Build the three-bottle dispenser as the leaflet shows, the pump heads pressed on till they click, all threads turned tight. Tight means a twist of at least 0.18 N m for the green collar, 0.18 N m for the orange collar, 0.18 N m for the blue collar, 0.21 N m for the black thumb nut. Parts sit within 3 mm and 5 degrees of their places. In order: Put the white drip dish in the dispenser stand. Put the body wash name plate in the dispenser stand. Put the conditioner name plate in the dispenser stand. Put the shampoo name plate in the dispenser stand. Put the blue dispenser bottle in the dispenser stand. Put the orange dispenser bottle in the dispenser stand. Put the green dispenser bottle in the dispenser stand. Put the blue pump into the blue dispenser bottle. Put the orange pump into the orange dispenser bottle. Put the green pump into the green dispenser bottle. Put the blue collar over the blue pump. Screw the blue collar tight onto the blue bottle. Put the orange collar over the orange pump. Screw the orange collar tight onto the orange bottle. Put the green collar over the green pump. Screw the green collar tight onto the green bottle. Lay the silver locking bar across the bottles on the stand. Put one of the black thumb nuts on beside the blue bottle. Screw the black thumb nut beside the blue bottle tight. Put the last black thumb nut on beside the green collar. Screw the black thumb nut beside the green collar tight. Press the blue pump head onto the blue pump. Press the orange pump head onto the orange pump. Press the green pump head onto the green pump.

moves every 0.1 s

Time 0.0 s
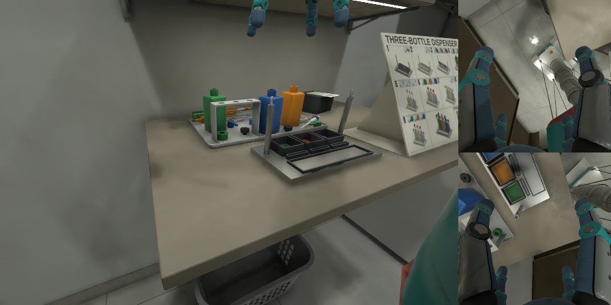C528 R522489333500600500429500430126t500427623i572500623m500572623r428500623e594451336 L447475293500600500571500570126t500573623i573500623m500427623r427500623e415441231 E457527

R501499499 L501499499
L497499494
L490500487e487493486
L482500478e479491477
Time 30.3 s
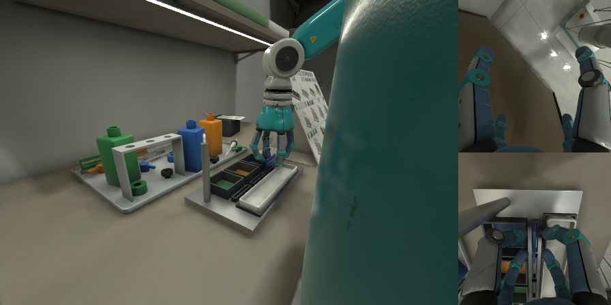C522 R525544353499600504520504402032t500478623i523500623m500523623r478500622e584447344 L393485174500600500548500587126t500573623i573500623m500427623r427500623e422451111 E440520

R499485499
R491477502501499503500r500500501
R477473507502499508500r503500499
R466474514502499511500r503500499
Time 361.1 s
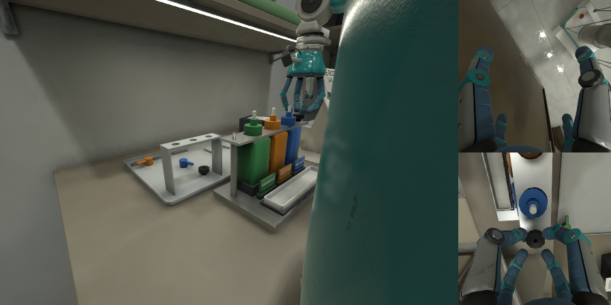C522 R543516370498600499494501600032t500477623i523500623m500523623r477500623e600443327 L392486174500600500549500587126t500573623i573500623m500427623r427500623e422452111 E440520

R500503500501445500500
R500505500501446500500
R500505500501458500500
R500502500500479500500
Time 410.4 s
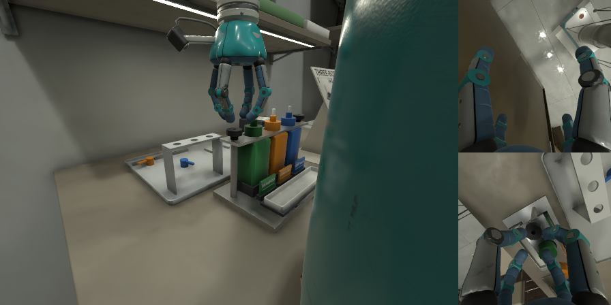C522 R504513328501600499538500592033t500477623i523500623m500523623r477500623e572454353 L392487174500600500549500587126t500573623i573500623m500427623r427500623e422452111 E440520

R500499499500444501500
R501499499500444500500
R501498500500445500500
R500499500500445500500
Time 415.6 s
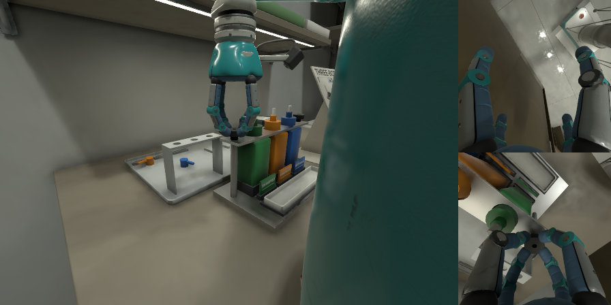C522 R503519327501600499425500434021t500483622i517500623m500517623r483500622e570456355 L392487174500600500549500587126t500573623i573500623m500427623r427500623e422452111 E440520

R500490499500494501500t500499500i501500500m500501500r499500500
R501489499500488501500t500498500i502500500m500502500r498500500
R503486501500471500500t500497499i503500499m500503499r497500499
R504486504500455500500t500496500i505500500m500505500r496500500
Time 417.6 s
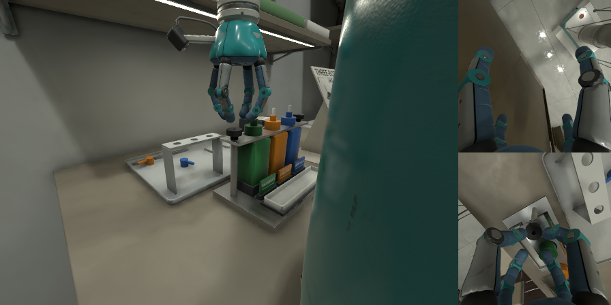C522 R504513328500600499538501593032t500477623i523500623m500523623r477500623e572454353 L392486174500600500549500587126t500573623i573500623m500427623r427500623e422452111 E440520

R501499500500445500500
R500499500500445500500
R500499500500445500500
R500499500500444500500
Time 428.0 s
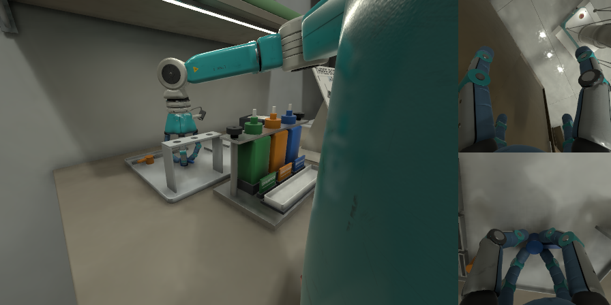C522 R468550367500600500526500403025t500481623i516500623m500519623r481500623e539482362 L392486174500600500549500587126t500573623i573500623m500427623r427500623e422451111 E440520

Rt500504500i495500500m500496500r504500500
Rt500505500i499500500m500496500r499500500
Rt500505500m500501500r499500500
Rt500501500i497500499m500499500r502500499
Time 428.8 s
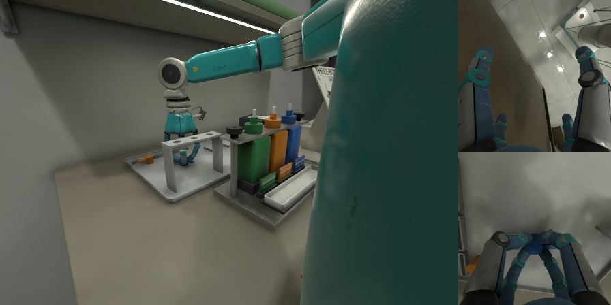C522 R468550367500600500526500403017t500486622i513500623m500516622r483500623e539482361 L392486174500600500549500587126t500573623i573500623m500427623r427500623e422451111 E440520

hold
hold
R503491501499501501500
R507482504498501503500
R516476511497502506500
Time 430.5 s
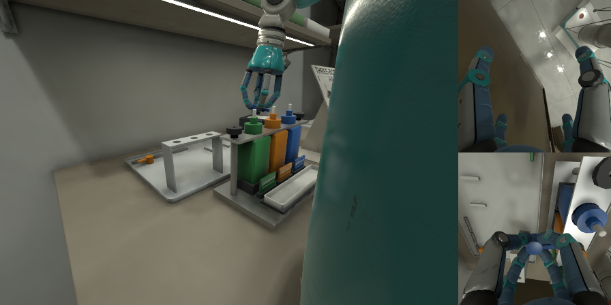C522 R519512365486599499505500400017t500486622i513500623m500516622r483500623e588439337 L392486174500600500549500587126t500573623i573500623m500427623r427500623e422452111 E440520

R535467486500502492500
R534472487500502492500
R532479490500502492500i480501488m501481489r520501489
R522494494499502493500i480501488m501481489r520501489e506493489
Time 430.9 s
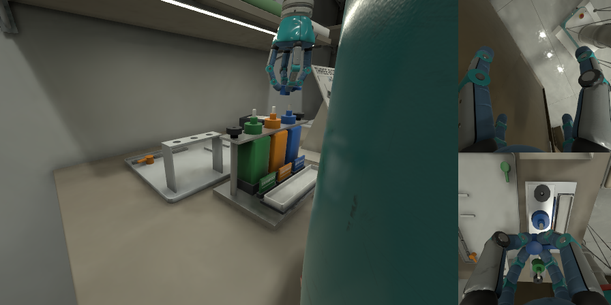C522 R533502361498600500502500400017t500486622i513500623m500516622r483500623e593430323 L392486174500600500549500587126t500573623i573500623m500427623r427500623e421452111 E440520

R512505497499501495500i480501488m501481489r520501489
R505507499i480501489m501481490r520501490
Ri480501489m501481490r520501490
Ri480502489m501481489r520501489
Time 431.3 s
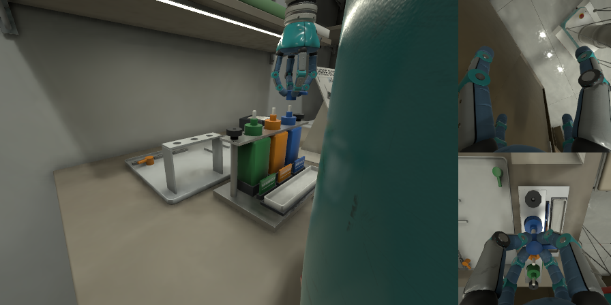C522 R535505360501600499502499400017t500486622i513500623m500516622r483500623e594430323 L392486174500600500549500587126t500573623i573500623m500427623r427500623e422452111 E440520

R500498500i480502488m501481489r520501489
R500499501i480502488m501481489r520501489
R500501501499501501500i480502488m501481489r520502489
R501503501498502502500i480502489m501481489r520502489
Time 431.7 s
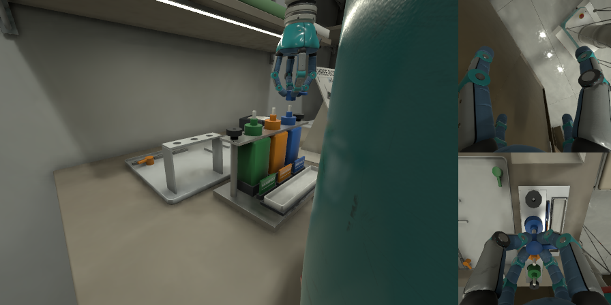C522 R535506361500600498501498400017t500486622i513500623m500516622r483500623e594431323 L392486174500600500549500587126t500573623i573500623m500427623r427500623e422452111 E440520

R501503501499502502500i480502489m502481489r520502489
R500503501i480502489m502481489r520502489
R500503500i480502488m502481489r520502489
R500503500i480502488m502481489r520502489
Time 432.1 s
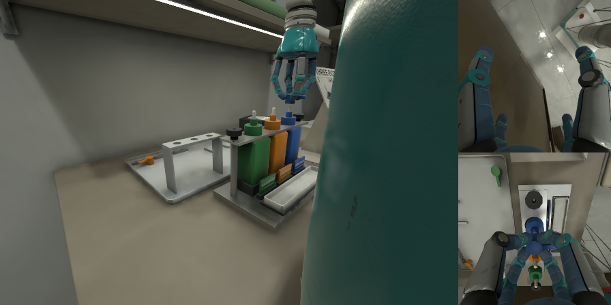C522 R535508361498600498499498400017t500486622i513500623m500516622r483500623e593431324 L392486174500600500549500587126t500573623i573500623m500427623r427500623e422452111 E440520

R501503500i480502488m502481489r520502489
R501503499i480502489m502481489r520502489
Ri480502489m502481489r520502489
R500500500i480502489m502481489r520502489
Ri480502489m502481489r520502489
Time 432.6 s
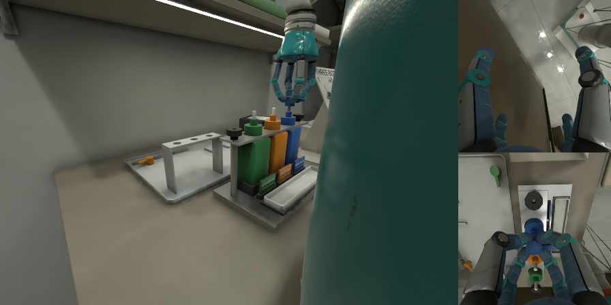C522 R535509361498600498499498400017t500486622i513500623m500516622r483500623e593431324 L392486174500600500549500587126t500573623i573500623m500427623r427500623e422452111 E440520

Ri480502489m502481489r520502489
Rt500515492i475502484m502476485r525502485
R500502499t500525482i462502467m501463469r538501469
R500505500t500533471i456501450m501457453r544501452
R501506500i456501450m501457453r544501452
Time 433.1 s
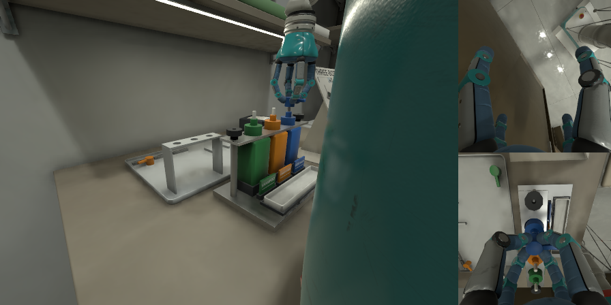C522 R535510361498600498499498400015t500487622i513500623m500515622r484500622e593431325 L392486174500600500549500587126t500573623i573500623m500427623r427500623e422452111 E440520

R501507500i456501451m501457454r544501453
R500509500i456501451m501457454r544501454
R500510500i456501451m501457454r543501454
R500512500
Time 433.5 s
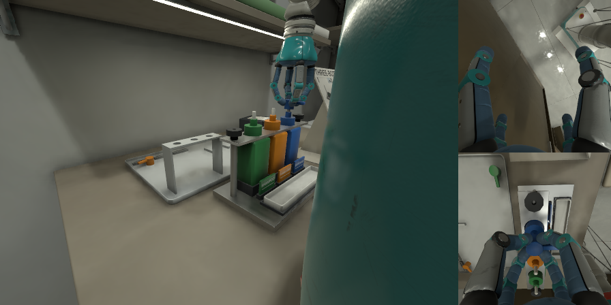C521 R535511361498600498499498400015t500487621i513500622m500515621r484500622e593431325 L392486174500600500549500587126t500573623i573500623m500427623r427500623e422452111 E440520

R500511500
hold
hold
R501507500
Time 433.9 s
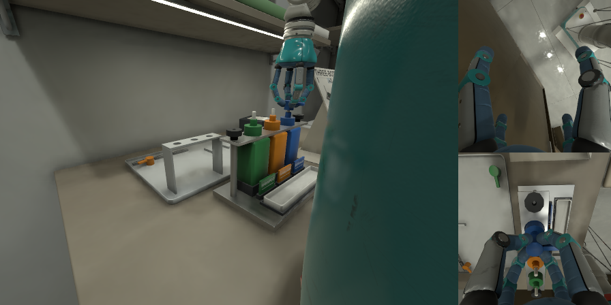C521 R535512361498600499499499400015t500487621i513500622m500515621r484500621e593431326 L392487174500600500549500587126t500573623i573500623m500427623r427500623e422452112 E440520

R501504500
R500501500
R500498499
R501497499
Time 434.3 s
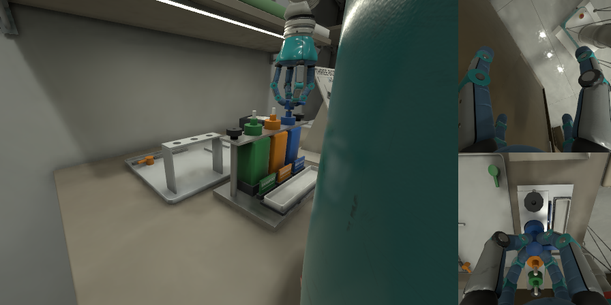C522 R535511361499600498499498400015t500487621i513500622m500515621r484500621e593431325 L392486174500600500549500587126t500573623i573500623m500427623r427500623e422452111 E440520

hold
R500498500t500530474i457500454m500458459r542500458
Rt500526480i461500464m500462468r538500467
Rt500524483i463500469m500465473r536500472
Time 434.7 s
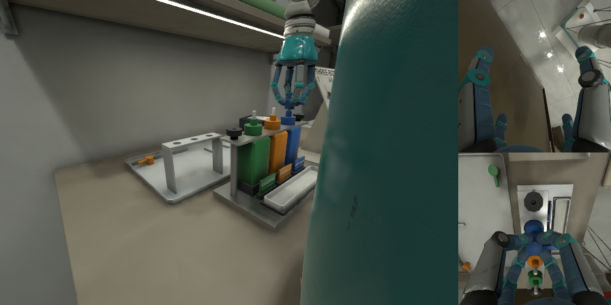C522 R535511361498600498499498400015t500487621i513500622m500515622r484500622e593431325 L392486174500600500549500587126t500573623i573500623m500427623r427500623e422452111 E440520

Rm500465472
Rt500520487i468500476m500470479r531500478
Rt500508496i486500493m500487494r514500494
Rt500499500i501500500m500501500r500500499
Rt500498500i502500500m500502500r499500500
Rt500498499i502500499m500502499r498500499
Rt500497499i503500499m500503499r497500499
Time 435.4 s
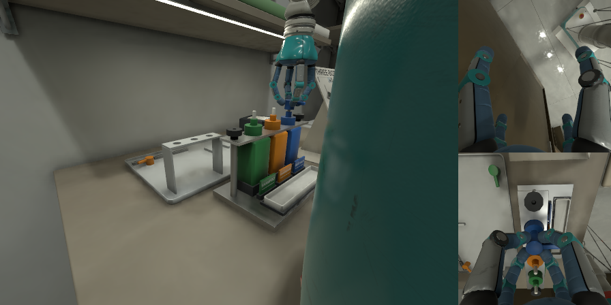C522 R535511361498600498499498400021t500484622i516500623m500518622r481500623e593431325 L392486174500600500549500587126t500573623i573500623m500427623r427500623e422452111 E440520

Rt500495500i508500499m500505500r496500500
Rt500495501i507500500m500504501r496500501
hold
Rt500498501
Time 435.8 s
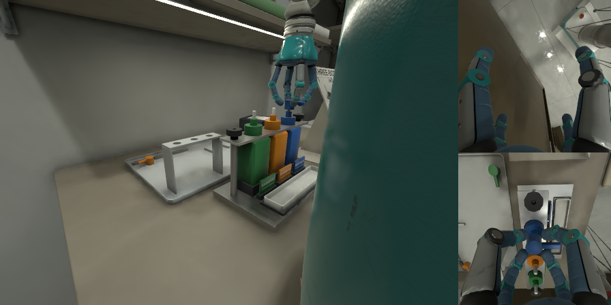C522 R535511361498600498499498400031t500478622i523500623m500522623r477500623e593431325 L392486174500600500549500587126t500573623i573500623m500427623r427500623e422452111 E440520

R501498500
R501494500
R500490500
R500488500
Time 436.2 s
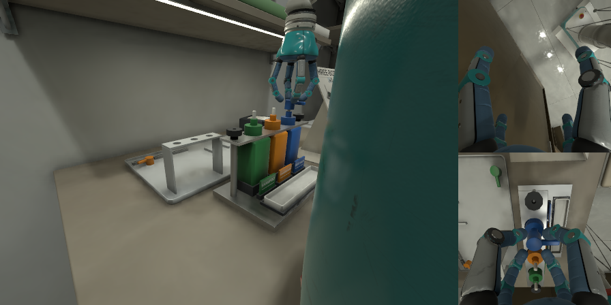C522 R535508361498600498499498400032t500478623i523500623m500523623r477500623e593431324 L392486174500600500549500587126t500573623i573500623m500427623r427500623e422452111 E440520

R500488499
R500492499
hold
R501499500
hold
R500498500t500496500i504500500m500504500r496500500
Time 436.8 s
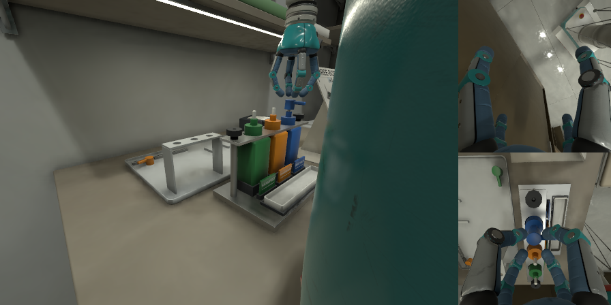C522 R535506361498600498499498400032t500478623i523500623m500523623r477500623e593430323 L392486174500600500549500587126t500573623i573500623m500427623r427500623e422452111 E440520

R496493504500499502500t500492500i507500500m500508500r493500500
R491488508500498505500r493500500
R480493515501498508500
R470502520502497511500
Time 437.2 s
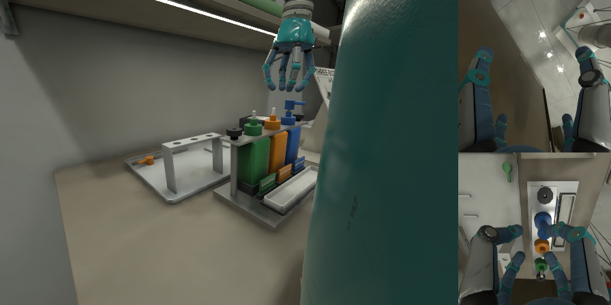C522 R530503364492600498502498400046t500470623i529500623m500530623r471500623e593432326 L392486174500600500549500587126t500573623i573500623m500427623r427500623e422452111 E440520

R463515521502497513500
R461526519502497514500
R461532515502498513500
R461533513502498513500
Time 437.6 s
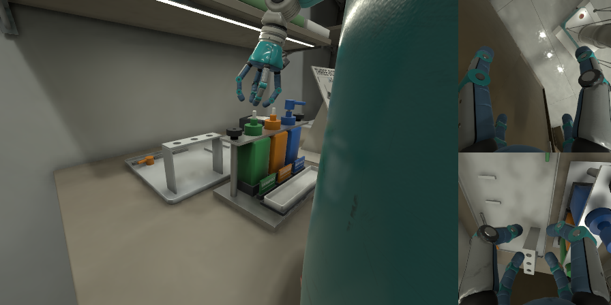C522 R513513372473596499506501400047t500470623i530500623m500530623r470500623e588440337 L392486174500600500549500587126t500573623i573500623m500427623r427500623e422452111 E440520

R460532513502498511500
R459531513502498509500
R456527512501497506500
R454523510500496502500
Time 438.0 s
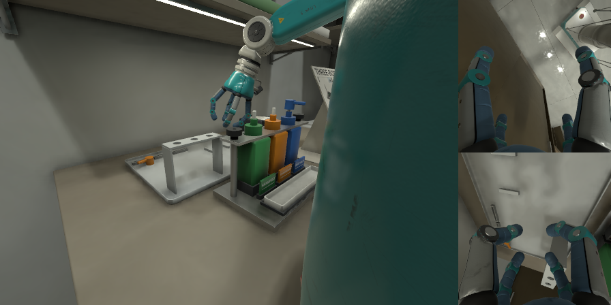C522 R494527377460592499509503400047t500470623i530500623m500530623r470500623e579453350 L392486174500600500549500587126t500573623i573500623m500427623r427500623e422452111 E440520

R451519505500496498500e463538527
R449516498500497494500
R448511492501497491500
R447509488501496488500
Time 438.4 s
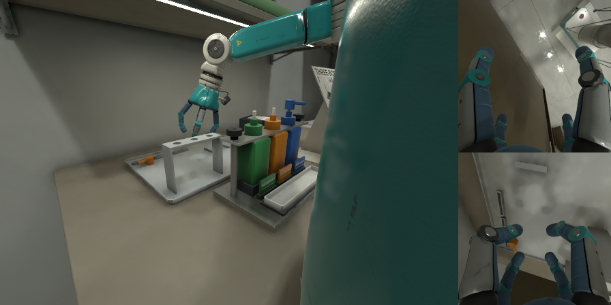C522 R472534376467594497515502401047t500470623i530500623m500530623r470500623e559469360 L392486174500600500549500587126t500573623i573500623m500427623r427500623e422452111 E440520

R447507487502496486500
R447505487502496485500
R452505488502496485500
R460506489501496486500
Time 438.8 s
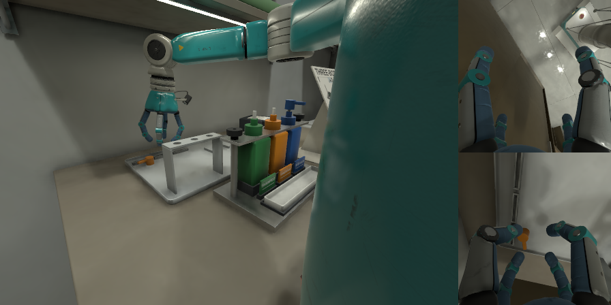C522 R450537371489599499522501403047t500470623i530500623m500530623r470500623e528478360 L392486174500600500549500587126t500573623i573500623m500427623r427500623e422452111 E440520

R475508492501497490500
R488510496501498494500
R496507498
hold
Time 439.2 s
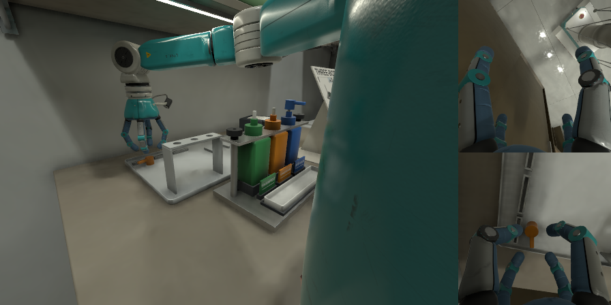C522 R443541368500600500525500403047t500470623i530500623m500530623r470500623e514481356 L392486174500600500549500587126t500573623i573500623m500427623r427500623e422452111 E440520

R501499500500500500500
hold
hold
R499506502t500502500i498500500m500497500r503500500
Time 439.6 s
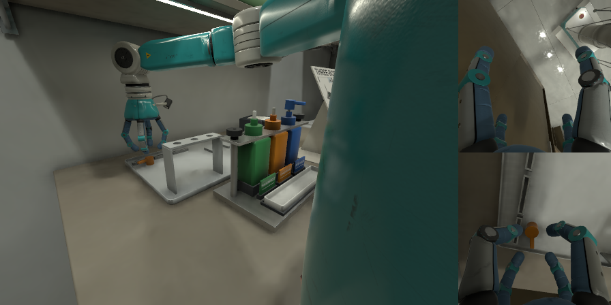C522 R443541368500600500525500403047t500470623i530500623m500530623r470500623e514481356 L392486174500600500549500587126t500573623i573500623m500427623r427500623e422452111 E440520

R499513504t500504500i496500500m500496500r505500500
R500515503m500496500
R500513501t500504500i496500500m500496500r505500500
R500510500t500504500i496500500m500496500r505500500
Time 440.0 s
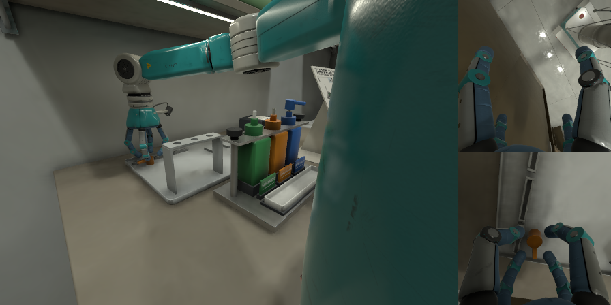C522 R442548370500600500525500403039t500474623i526500623m500527623r474500623e513484355 L392486174500600500549500587126t500573623i573500623m500427623r427500623e422452111 E440520

R501506500t500504500i496500500m500496500r505500500
R501502500t500504500i496500500m500496500r505500500
Rt500504500i496500500m500496500r505500500
Rt500504500i496500500m500496500r505500500
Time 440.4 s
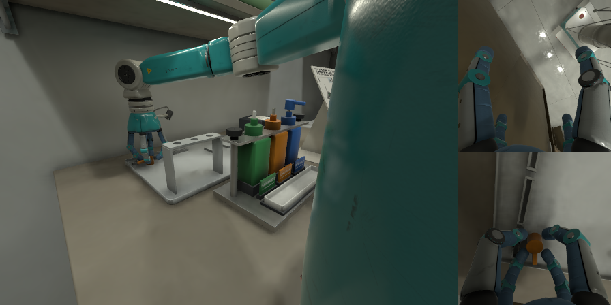C522 R442550370500600500525500403030t500479623i522500623m500522623r480500623e513485355 L392486174500600500549500587126t500573623i573500623m500427623r427500623e422452111 E440520

Rt500504500i496500500m500496500r505500500
Rt500504500i496500500m500496500r505500500
Rt500504500i496500500m500496500r506500499
Rt500504500i496500500m500495500r506500499
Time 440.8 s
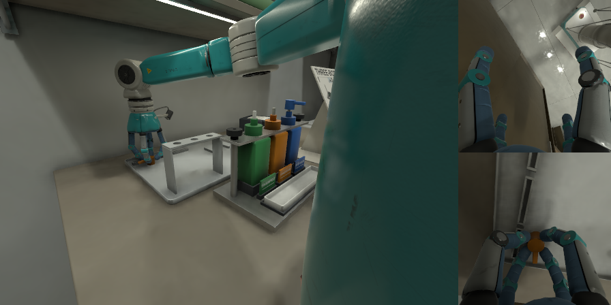C522 R442550370500600500525500403021t500484623i518500623m500518623r485500624e513485355 L392486174500600500549500587126t500573623i573500623m500427623r427500623e422452111 E440520

Rt500504500i501500500m500499500r500500499
Rt500502499i495500498m500495498r506500498
Rt500507496i487500494m500488494r513500493
Rt500511493i480500489m500480489r520500488
R501496499t500512493i480500489r520500488
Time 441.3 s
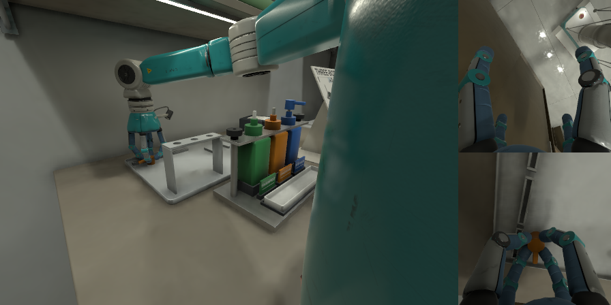C522 R442550370500600500525500403018t500485622i517500623m500517623r486500623e513485355 L392486174500600500549500587126t500573623i573500623m500427623r427500623e422452111 E440520

R500493499
R500490500
R501488500
R501491499r519500489
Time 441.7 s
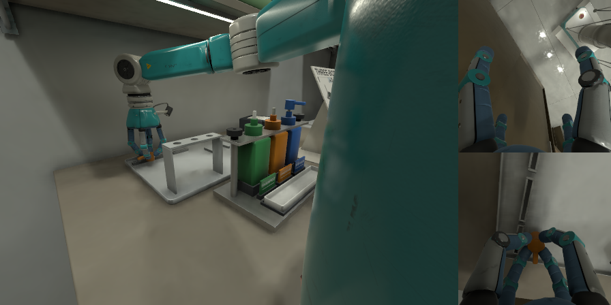C522 R442546370500600500525500403017t500486622i517500623m500517623r486500623e513483355 L392486174500600500549500587126t500573623i573500623m500427623r427500623e422452111 E440520

hold
hold
hold
R509493498501496505500
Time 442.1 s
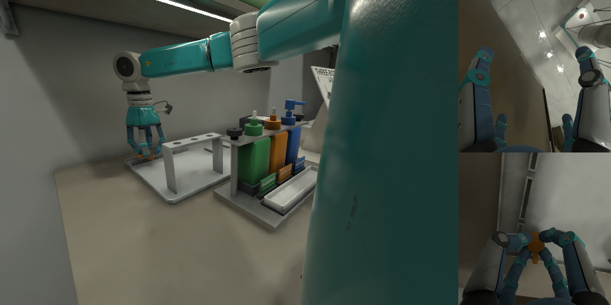C522 R442546369499600500526500403017t500486622i517500623m500517623r486500623e513483355 L392486174500600500549500587126t500573623i573500623m500427623r427500623e422452111 E440520

R519487496502492511500
R531480495503488517500
R537475493504484521500
R542471491505482523500
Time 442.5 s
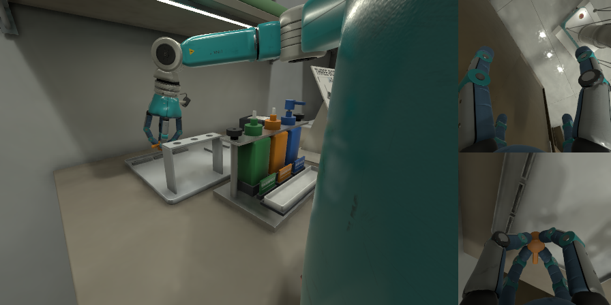C522 R455537368472596502543514411017t500486622i517500623m500517623r486500623e538477361 L392486174500600500549500587126t500573623i573500623m500427623r427500623e422452111 E440520

R544469488505481523500
R545468487506480519500
R544468487507480514500
R544470487506480507500
